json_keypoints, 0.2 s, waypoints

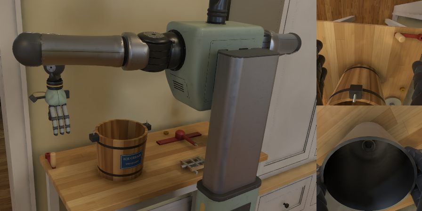R 347 -418 130, 1 0 -100, 49 87 0, 113, tips 0 -71 146, 23 55 146, 0 59 147, -23 55 147. L 413 444 266, -1 1 -100, 100 -1 -1, 126, tips 0 76 145, 23 -74 147, 0 -74 147, -23 -74 147. Base. Camera -790 783 806, 78 -53 -35, -54 -84 6
{"right": {"points": [345.6, -417.8, 250.5, 313.9, -475.7, 130.2, 379.3, -359.6, 130.8], "thumb": [0.0, -71.5, 146.5], "index": [23.0, 55.4, 146.5], "middle": [0.0, 59.5, 146.7], "ring": [-23.0, 54.5, 146.6]}, "left": {"points": [413.8, 442.5, 385.9, 485.6, 443.5, 265.1, 339.5, 444.8, 266.6], "thumb": [0.0, 75.7, 144.9], "index": [23.0, -74.1, 146.5], "middle": [0.0, -74.1, 146.5], "ring": [-23.0, -74.1, 146.5]}, "base": [0.0, 0.0, 0.000]}

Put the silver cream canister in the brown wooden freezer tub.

{"right": {"points": [345.9, -417.9, 258.2, 318.7, -467.6, 138.0, 374.6, -368.2, 138.4], "thumb": [0.0, -44.8, 152.3], "index": [23.0, 37.5, 146.5], "middle": [0.0, 41.5, 148.0], "ring": [-23.0, 37.7, 147.0]}, "left": {"points": [414.1, 442.7, 385.7, 485.9, 443.5, 264.9, 339.8, 444.8, 266.4]}}
